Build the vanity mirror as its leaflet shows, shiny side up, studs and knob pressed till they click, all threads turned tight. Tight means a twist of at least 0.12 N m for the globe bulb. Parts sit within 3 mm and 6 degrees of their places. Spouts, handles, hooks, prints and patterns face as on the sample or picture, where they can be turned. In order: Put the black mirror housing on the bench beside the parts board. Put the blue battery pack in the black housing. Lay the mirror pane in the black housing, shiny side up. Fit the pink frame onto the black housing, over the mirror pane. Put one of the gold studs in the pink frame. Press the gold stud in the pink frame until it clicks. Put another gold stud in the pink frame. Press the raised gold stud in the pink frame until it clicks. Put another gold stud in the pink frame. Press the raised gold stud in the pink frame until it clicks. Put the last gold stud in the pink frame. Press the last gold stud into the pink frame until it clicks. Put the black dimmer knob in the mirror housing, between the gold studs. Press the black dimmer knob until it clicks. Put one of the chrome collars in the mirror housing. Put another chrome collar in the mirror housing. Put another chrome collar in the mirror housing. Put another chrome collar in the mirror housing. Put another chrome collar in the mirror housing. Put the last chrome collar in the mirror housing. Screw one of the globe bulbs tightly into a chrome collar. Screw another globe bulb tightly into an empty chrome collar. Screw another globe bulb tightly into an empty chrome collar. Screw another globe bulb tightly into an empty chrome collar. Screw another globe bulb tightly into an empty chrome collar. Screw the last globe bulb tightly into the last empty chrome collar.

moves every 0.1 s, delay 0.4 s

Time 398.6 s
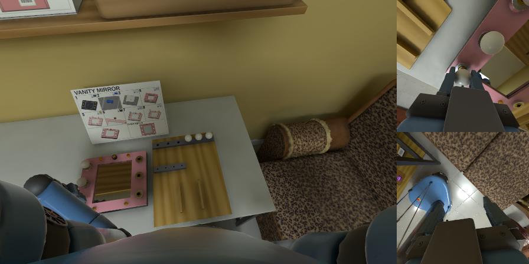C557 R628695225500600500590500456094e552653241 L373705291500600500587500549036e442653249

L500500499500551500500
L500500499500551500500
L500500499500551500500
L500500499500550500500
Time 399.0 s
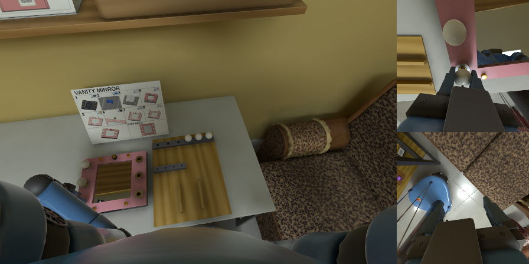C557 R628695225500600500590500456094e552653241 L373705291500600500593500464036e441653249

L500500499500550500500
L500500499500549500511
L500500500500541500500
L500500500500531500500
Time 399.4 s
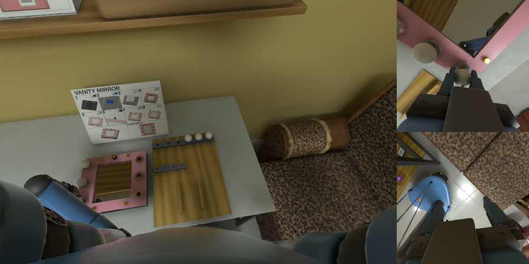C557 R628695225500600500590500456094e552653241 L373705291500600500541500409036e442653249

L500500500500517500500
hold
hold
L500500500500500500500
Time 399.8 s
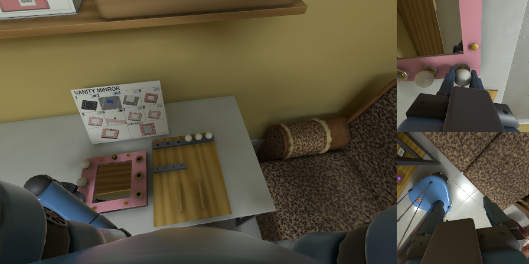C557 R628695225500600500590500456094e552653241 L373705291500600500482500402036e442653249

hold
hold
L500499500500488500500
L500499500500475500500
L500500500500463500500
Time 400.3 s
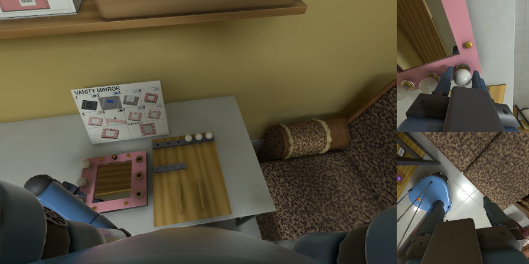C557 R628695225500600500590500456094e552653241 L373706291500600500467500406047e442653249

L500500500500454500500
L500500500499450500500
L500500500499449500500
L500500500500449500500
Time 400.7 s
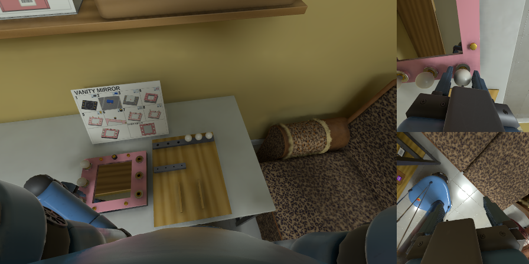C557 R628695225500600500590500456094e552653241 L373705291500600500501500400047e442653249

L500500499500449500500
L500499499500449500500
L500499500500449500500
L500500500500450500500
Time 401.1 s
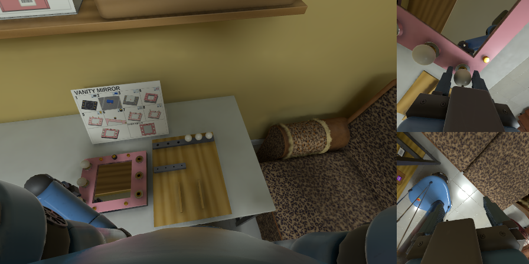C557 R628695225500600500590500456094e552653241 L373706291500600499563500422047e441653249

L500500500500450500500
L500500500500449500500
L500500500500449500500
L500500500500449500500
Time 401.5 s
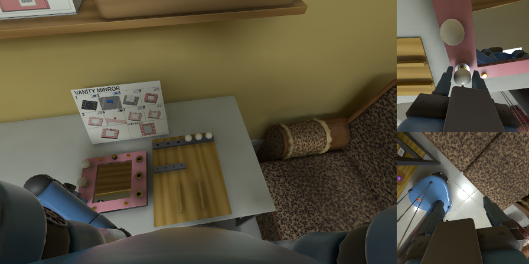C557 R628695225500600500590500456094e552653241 L373705291500600500600500498047e441653249

L500500500500449500500
L500500500500449500500
L500500500500449500500
L500499500500449500500
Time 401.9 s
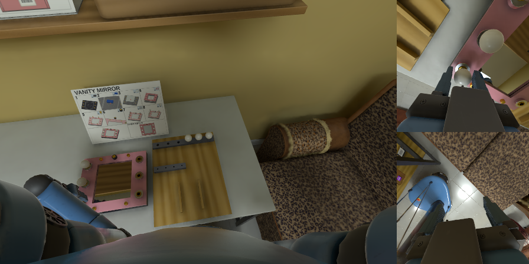C557 R628695225500600500590500456094e552653241 L373705290500600500572500569047e441653249

L500499500500449500500
L500500500500450500500
L500500500500450500500
L500500500500449500500
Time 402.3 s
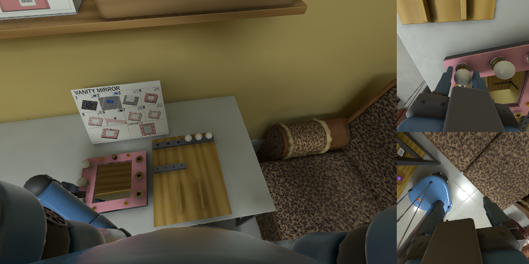C557 R628695225500600500590500456094e552653241 L373706291500600500512500599047e441653249

L500500500500449500500
L500500500500449500500
L500500500500449500500
L500499500500449500500
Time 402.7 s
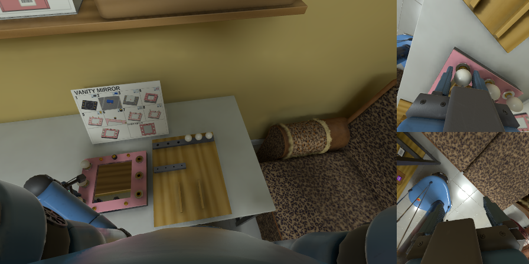C557 R628695225500600500590500456094e552653241 L373705291500600500440500580047e441653249

L500499500500450500500
L500500500500450500500
L500500500500451500494
L500500500500459500500
